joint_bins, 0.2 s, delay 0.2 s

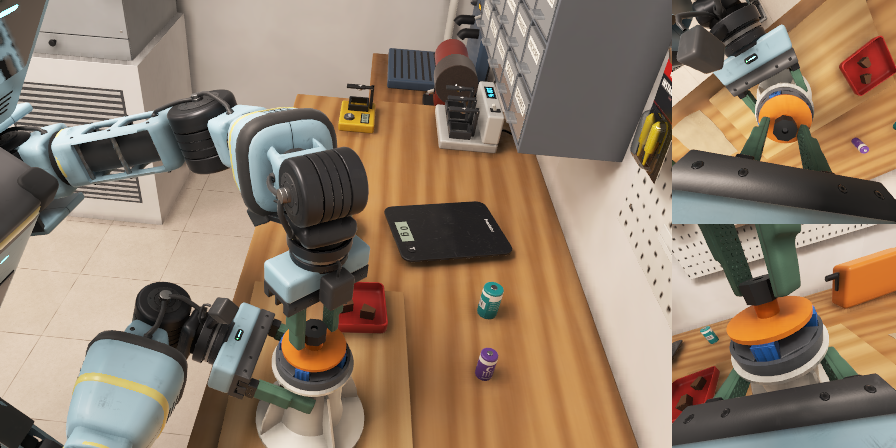R joints 113 3 -91 100 7 -95 -88, 596 75 101, 96 3 -26, 3 -100 -1, 79. L joints 140 10 -87 58 -77 106 -168, 596 73 192, -1 1 -100, 62 78 0, 40. Torso joints 353. Base. Camera 703 -403 729, -15 78 -61, 97 23 5

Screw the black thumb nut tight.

128 128 128 128 128 128 128 163 129 129 126 130 129 126 175 92 128 128 128 128
